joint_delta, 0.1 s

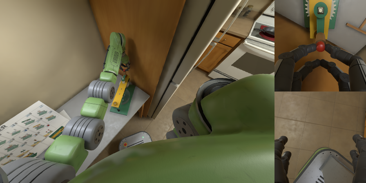R joints 0 -13 -12 19 133 26 83, -172 -261 566, -40 -25 -88, -64 76 8, 126, tips 18 -74 147, 18 74 147, -18 74 147, -18 -74 147. L joints -29 49 27 32 138 123 45, 639 -113 1106, 12 -8 -99, 52 85 0, 13, tips 18 15 146, 18 -14 146, -18 -5 146, -18 6 145. Torso joints 831. Base. Head -20 60. Camera 95 -25 1660, 47 -17 -87, -34 -94 0

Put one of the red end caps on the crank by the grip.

R500500499501500500499500i500500500m500500500r500500500 L500500499500501499501501t500501500i500499500m500499500r500501500
